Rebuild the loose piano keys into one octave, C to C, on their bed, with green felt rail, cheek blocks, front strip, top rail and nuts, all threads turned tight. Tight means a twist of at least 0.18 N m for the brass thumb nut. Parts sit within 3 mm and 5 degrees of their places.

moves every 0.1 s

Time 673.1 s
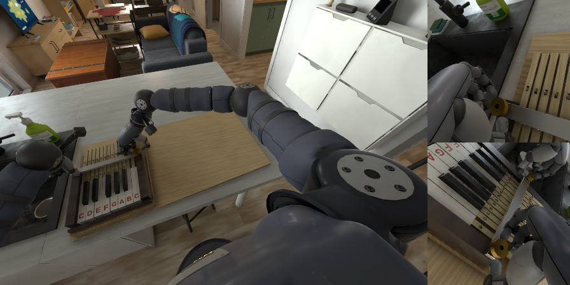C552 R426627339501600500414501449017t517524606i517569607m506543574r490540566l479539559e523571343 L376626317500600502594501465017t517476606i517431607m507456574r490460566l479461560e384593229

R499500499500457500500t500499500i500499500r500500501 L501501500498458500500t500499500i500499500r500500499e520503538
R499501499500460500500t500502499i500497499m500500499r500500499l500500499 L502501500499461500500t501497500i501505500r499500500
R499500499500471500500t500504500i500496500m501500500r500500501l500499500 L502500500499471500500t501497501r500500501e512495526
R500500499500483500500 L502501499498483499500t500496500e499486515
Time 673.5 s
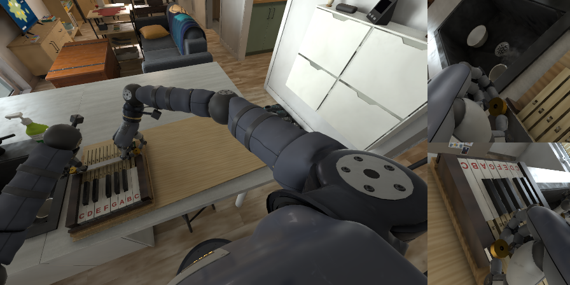C552 R426627338500600500454500411014t517526606i517567607m506543573r490540566l479539559e508572337 L377627317500600501598500518013t518473606i518434608m507456574r490460566l478461560e391594242

R500499500500492500500t500503501i500496501l500500501 L501499499499492500500i500499500
Rt500499500i500499500 Lt500500499i500502499r500500499
Rt500502498i500497498m500500499r500500498l500500499 Lt500497498i500505498m500500498r500500497l500499498
Rt500505497i501494496m500500497r500500497l501500497 Li501506498m500500497l501500497
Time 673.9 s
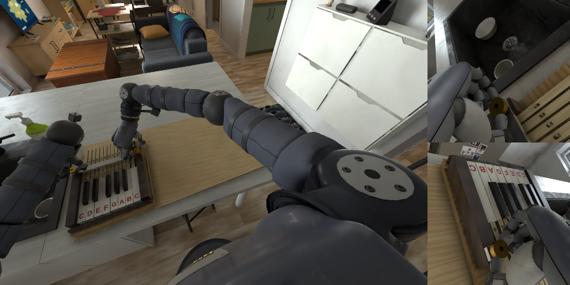C552 R426627338500600500460500408012t517527606i517566608m507543574r490540566l479539559e505571336 L377627317499600500597501525011t517472606i518435607m507456573r490460565l478461559e390590244

Rt501506498r500500497 Li501506498m500500497r500500497l501499497
Ri501493498m500500497r500500497l501501497 Li501505498m500500497r500500497l501499497
R501499501t501505499m500500497r500500497 L502499500t500499500i500503499m500500497r500500497
Rt501506498m500500497r500500497l500500498 Lm500500497r500500497l500500498
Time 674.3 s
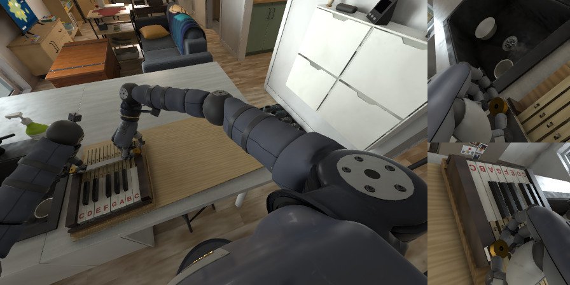C552 R426627338500600500460500408010t517529606i518564607m507543570r490540562l479540556e505571336 L377627317500600500597500525011t517471606i518435608m507456569r490460561l479460555e390590244

Ri501493497m500500497r500500497l500500498 Lm500500497l500500498
Rt500506498i501492497m500500497r500500497l500500498 Lt500499499i501504498m500500497r500499498l500500498
R501499501m500500497l500501498 Lt500498499i501505498m500500497r500499498l500499498
Rm500500497r500501498l500501498 Lt500497498i501506497r500499498
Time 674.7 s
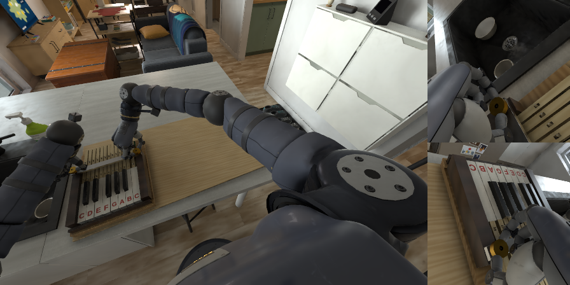C552 R426627338500600500460500408009t517529606i518564608m507543566r490540559l479540553e505571336 L377627317500600500597500525011t518471606i518435608m507456565r490459558l479459553e390590244

R501500501500506500500m500501498r500501498 L501499500500506500500t500496498i501507497m500499498l500499499
R502500501501514500500 L501499500500514500500t500495498r500499498l500499499e491496489
R502500502501526500500m500501499r499501499l500501499 L501499500500525500500t500496498
R502500502500537500500 L500499500500536499500t500497499i501507498r499499499
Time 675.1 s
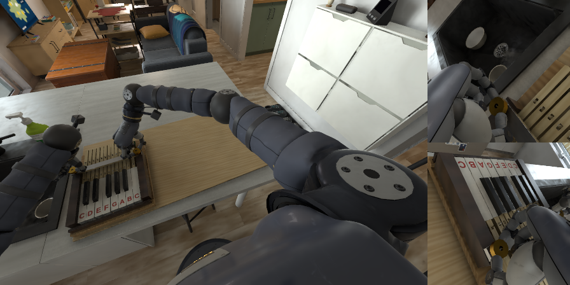C552 R426627338501600501442501418010t517530606i518564608m507544564r490541557l478541552e512572339 L377627317500600500600500505010t518471606i518436608m507455563r490458556l478458551e387589239

R502500502500543501500 L500499500500542500500t500499500i501505499r499499500
R502500502500543501500r500501499 L500499500500542500500t500498499i501506498m500500501e481490464
R503500502500542501500 L500500500500540500500t499497499i501507497
R503500501499540501500 L500500501501539499500t499496498m500500499
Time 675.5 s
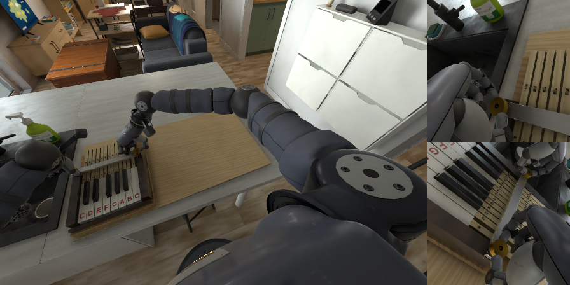C552 R427627339501600501406501466010t517530606i518564608m507545563r490542556l478542551e527571344 L376627317500600499585500447010t519471606i518436608m507455564r490458556l478458551e379586225

R503500501499539501500e514498504 L501500501501538499500t499495498i501508496m500500499
R502500501500539500500 L501499501501538500500t500494498i502509496
R502500500500540500500 L501499501500540500500r500499499e490484481
R502500500500542501500 L501499501500542499500
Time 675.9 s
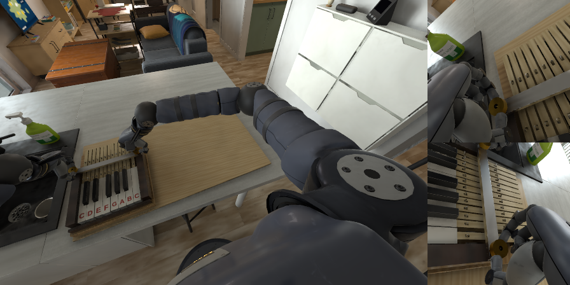C552 R427627339501600500403501523010t517530606i518564608m507545563r490542556l478542551e530571345 L376627317500600499543499410010t518471606i518436608m507455563r490457556l478458551e375581216

R502500500500544501500 L501500501500542499500
R502500500500544500500 L501499501501542499500
R502500500501543500500 L501499501501542500500
R501500500501543500500e469508487 L501499501501543500500
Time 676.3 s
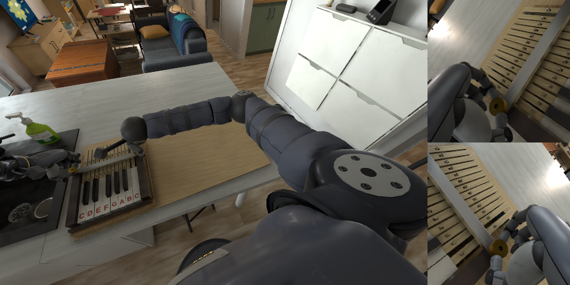C552 R427627338500600500435500576010t518529606i518564608m507545563r490542556l478542551e522576342 L376627318500600499483499402010t518471606i518436608m507455563r490457556l478458551e373578215

R501500500500544500500 L501499501500544500500
R501500500500545500500 L501499502500544499500
R501500500500544500500 L502499502501544499500
R501500500500541499500t500505498i501495498e466504479 L502499501501541500500t500495498i501506497
